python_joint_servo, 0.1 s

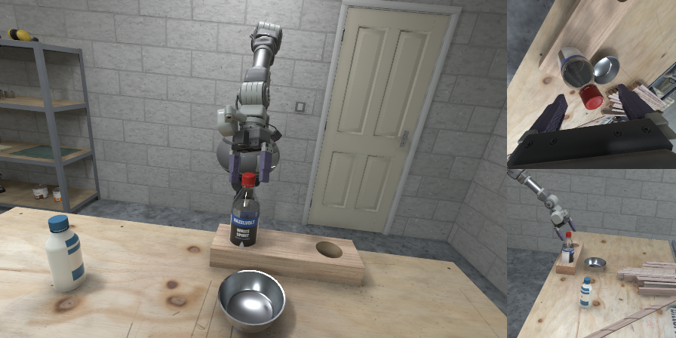R joints 37 46 -8 83 17 24 29, 535 -452 243, 37 -30 -88, 93 16 33, 94. Torso joints 317. Camera 986 -847 484, -70 63 -34, 64 76 9
arm.servo_j([0.654, 0.799, -0.136, 1.444, 0.292, 0.426, 0.502])
arm.gripper.move(0.094)
torso.move(0.317)

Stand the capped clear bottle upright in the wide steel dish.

arm.servo_j([0.812, 0.742, 0.092, 1.701, 0.103, -0.064, 0.072])
